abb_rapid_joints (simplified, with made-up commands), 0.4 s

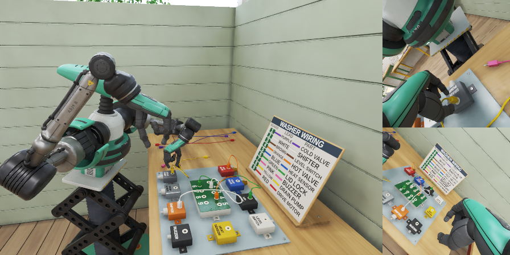R joints 126 78 -66 92 108 -102 -8, 421 -390 378, 1 1 -100, 85 52 1, 15, tips 15 26 125, 15 68 125, 7 44 74, -10 40 66, -22 39 59. L joints 72 32 -58 108 110 -102 -86, 357 31 80, 5 -16 -99, 94 35 0, 11, tips 15 -28 125, 15 -66 125, 6 -44 75, -10 -40 65, -22 -40 59. Torso joints 205. Base. Camera 593 -904 594, -14 94 -32, 99 15 0
T_ROB_R: MoveAbsJ [126.4,78.1,-65.9,91.8,107.5,-102.5,-7.6], v10, fine, tool0;
T_ROB_R: g_MoveTo 15.3;
T_ROB_R: Set_thumb [14.8,25.7,124.7];
T_ROB_R: Set_index [15.2,68.0,125.3];
T_ROB_R: Set_middle [6.5,44.0,73.9];
T_ROB_R: Set_ring [-10.0,40.4,66.2];
T_ROB_R: Set_little [-21.5,39.4,59.3];
T_ROB_L: MoveAbsJ [72.4,31.9,-58.4,107.8,110.3,-101.7,-85.5], v10, fine, tool0;
T_ROB_L: g_MoveTo 11.3;
T_ROB_L: Set_thumb [15.0,-28.2,124.6];
T_ROB_L: Set_index [15.0,-65.5,125.4];
T_ROB_L: Set_middle [6.4,-43.6,75.1];
T_ROB_L: Set_ring [-9.7,-39.7,64.8];
T_ROB_L: Set_little [-21.6,-40.0,58.7];
Set_torso [205.4];
Set_base [0.0,0.0,0.0];

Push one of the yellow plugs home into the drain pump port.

T_ROB_R: g_MoveTo 15.4;
T_ROB_R: Set_thumb [14.9,25.6,124.7];
T_ROB_R: Set_index [15.1,67.7,125.3];
T_ROB_R: Set_middle [6.5,43.9,73.7];
T_ROB_R: Set_ring [-10.0,40.4,65.7];
T_ROB_R: Set_little [-20.8,39.5,58.7];
T_ROB_L: MoveAbsJ [72.6,31.5,-58.1,107.2,111.1,-102.2,-85.6], v10, fine, tool0;
T_ROB_L: g_MoveTo 7.7;
T_ROB_L: Set_thumb [15.1,-32.0,124.5];
T_ROB_L: Set_index [15.3,-61.8,125.5];
T_ROB_L: Set_middle [6.4,-43.6,74.1];
T_ROB_L: Set_ring [-9.7,-39.8,65.4];
T_ROB_L: Set_little [-21.3,-38.9,59.4];
Set_base [0.0,-0.1,0.0];
